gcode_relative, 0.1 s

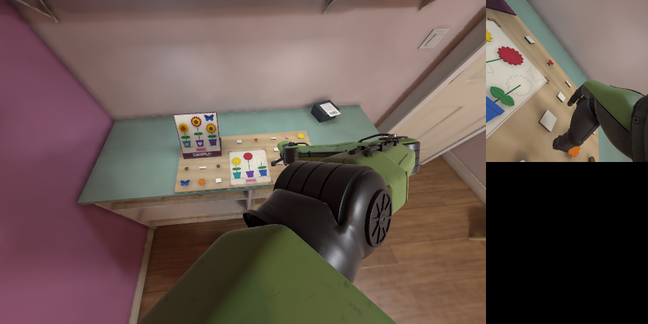R 277 -542 56, -11 -24 -97, 80 -60 6, 49, tips 15 3 125, 15 91 126, 6 44 74, -10 40 66. Base. Head -46 57. Camera 98 -51 756, 37 -39 -84, -72 -69 0

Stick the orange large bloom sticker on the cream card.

G91 G1 X-11.2 Y-11.7 Z-2.8 A-0.1 B1.4 C0.9 S48.8
